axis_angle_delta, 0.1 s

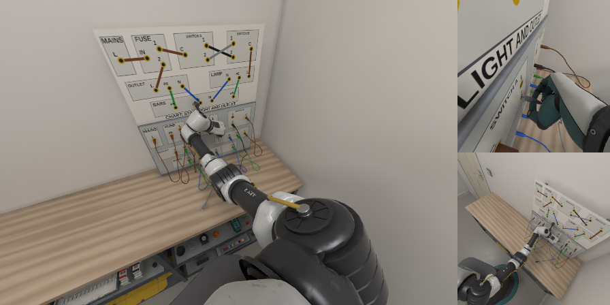R 612 -501 241, 44 -18 -88, -38 -92 0, 0, tips 18 35 107, 19 55 108, 7 46 63, -10 43 56, -22 42 51. Base. Head -44 43. Camera 52 -62 750, 53 -51 -68, -70 -72 0

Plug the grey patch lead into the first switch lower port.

position: 0.0 -0.1 0.0; gripper: 0.0; thumb: 0.4 1.9 -1.1; index: 0.4 -1.7 -1.3; middle: 0.0 0.0 0.0; ring: 0.0 0.0 -0.1; little: 0.0 0.0 0.0
